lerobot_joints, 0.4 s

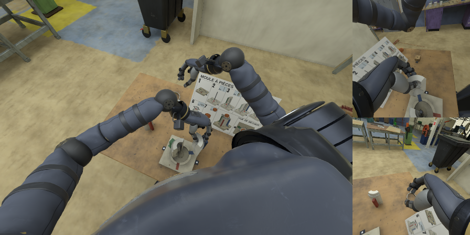R joints 1 40 4 128 51 -74 33, 468 -245 351, 8 42 -90, 100 -1 9, 25, tips 15 27 125, 24 67 126, 6 66 125, -10 40 66, -22 39 60. L joints 50 -2 -81 94 83 -66 -12, 227 -201 278, -42 5 -90, 24 97 -6, 13, tips 15 -30 124, 24 -58 125, 6 -59 125, -10 -43 56, -22 -41 51. Torso joints 910. Base. Head -26 62. Camera 107 -30 802, 42 -21 -88, -45 -90 0
{"right_j1.pos": 1.5, "right_j2.pos": 40.3, "right_j3.pos": 4.0, "right_j4.pos": 128.0, "right_j5.pos": 50.6, "right_j6.pos": -73.7, "right_j7.pos": 32.9, "right_grip.pos": 26, "right_thumb_x.pos": 14.6, "right_thumb_y.pos": 26.9, "right_thumb_z.pos": 124.8, "right_index_x.pos": 24.1, "right_index_y.pos": 66.8, "right_index_z.pos": 125.7, "right_middle_x.pos": 6.4, "right_middle_y.pos": 66.4, "right_middle_z.pos": 125.3, "right_ring_x.pos": -9.8, "right_ring_y.pos": 40.0, "right_ring_z.pos": 66.0, "right_little_x.pos": -21.5, "right_little_y.pos": 39.2, "right_little_z.pos": 59.6, "left_j1.pos": 50.0, "left_j2.pos": -1.7, "left_j3.pos": -81.4, "left_j4.pos": 93.5, "left_j5.pos": 82.8, "left_j6.pos": -66.2, "left_j7.pos": -11.6, "left_grip.pos": 13, "left_thumb_x.pos": 14.9, "left_thumb_y.pos": -30.4, "left_thumb_z.pos": 124.3, "left_index_x.pos": 24.0, "left_index_y.pos": -57.8, "left_index_z.pos": 125.5, "left_middle_x.pos": 5.6, "left_middle_y.pos": -58.7, "left_middle_z.pos": 125.3, "left_ring_x.pos": -10.0, "left_ring_y.pos": -43.0, "left_ring_z.pos": 55.9, "left_little_x.pos": -21.9, "left_little_y.pos": -41.5, "left_little_z.pos": 50.9, "t1.pos": 910.1, "forward.pos": 0.0, "left.pos": 0.0, "turn_left.pos": 0.0, "pan.pos": -26.5, "tilt.pos": 62.1}

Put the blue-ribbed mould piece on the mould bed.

{"right_j1.pos": 1.4, "right_j2.pos": 40.2, "right_j3.pos": 4.1, "right_j4.pos": 128.1, "right_j5.pos": 50.6, "right_j6.pos": -73.7, "right_j7.pos": 33.0, "right_grip.pos": 26, "right_thumb_x.pos": 14.4, "right_thumb_y.pos": 26.6, "right_thumb_z.pos": 124.3, "right_index_x.pos": 24.4, "right_index_y.pos": 67.3, "right_index_z.pos": 125.7, "right_middle_x.pos": 6.4, "right_middle_y.pos": 66.6, "right_middle_z.pos": 125.3, "right_ring_x.pos": -9.8, "right_ring_y.pos": 40.0, "right_ring_z.pos": 65.5, "right_little_x.pos": -21.3, "right_little_y.pos": 39.2, "right_little_z.pos": 59.0, "left_j1.pos": 49.1, "left_j2.pos": -0.8, "left_j3.pos": -85.5, "left_j4.pos": 85.4, "left_j5.pos": 88.2, "left_j6.pos": -64.3, "left_j7.pos": -25.8, "left_grip.pos": 0, "left_thumb_x.pos": 17.4, "left_thumb_y.pos": -52.4, "left_thumb_z.pos": 116.4, "left_index_x.pos": 21.8, "left_index_y.pos": -47.1, "left_index_z.pos": 121.3, "left_middle_x.pos": 6.0, "left_middle_y.pos": -47.4, "left_middle_z.pos": 120.1, "left_ring_x.pos": -10.4, "left_ring_y.pos": -42.4, "left_ring_z.pos": 56.2, "left_little_x.pos": -21.5, "left_little_y.pos": -41.5, "left_little_z.pos": 50.9, "t1.pos": 909.7, "forward.pos": 0.0, "left.pos": 0.0, "turn_left.pos": 0.0, "pan.pos": -26.4, "tilt.pos": 62.0}
